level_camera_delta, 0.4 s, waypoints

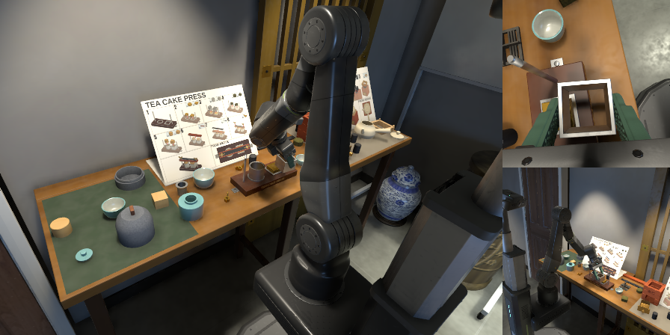R 169 568 897, 38 87 32, 51 8 -85, 54. Base. Camera 1472, 4 56 83, 100 -7 0

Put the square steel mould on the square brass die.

R496501500492489494490 B500500500
